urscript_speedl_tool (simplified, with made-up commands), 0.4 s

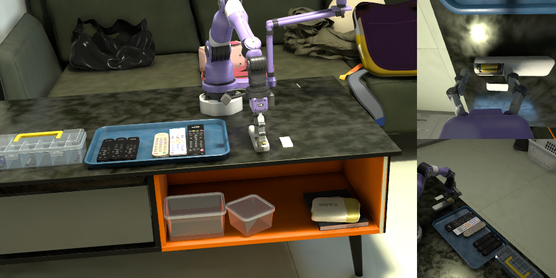R 107 634 1519, 1 100 -6, -8 6 99, 67. Camera 675, -2 39 92, 100 6 0

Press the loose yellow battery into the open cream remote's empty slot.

speedl(in_tool([0.003, 0.018, 0.024, 0.00, 0.00, 0.02]), a=5)
rq_move(47)
